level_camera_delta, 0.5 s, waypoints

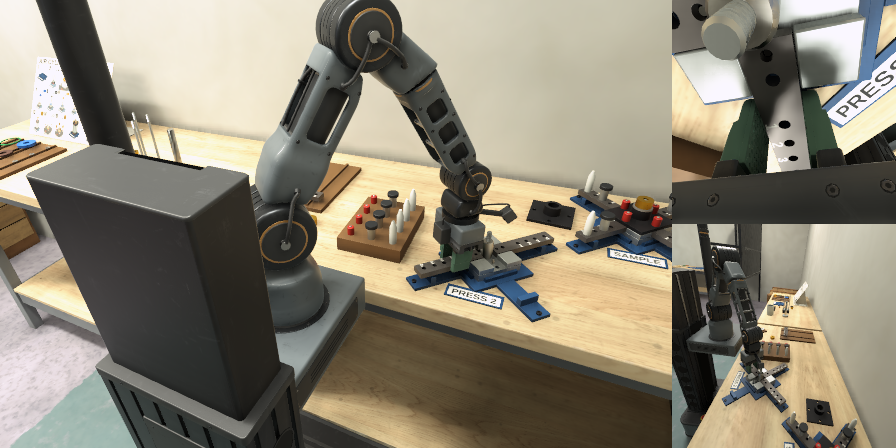R 218 566 730, 0 100 0, 33 0 -94, 30. Base. Camera 1465, -3 54 84, 100 5 0

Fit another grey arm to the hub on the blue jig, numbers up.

R500500500500500500515 B500500500
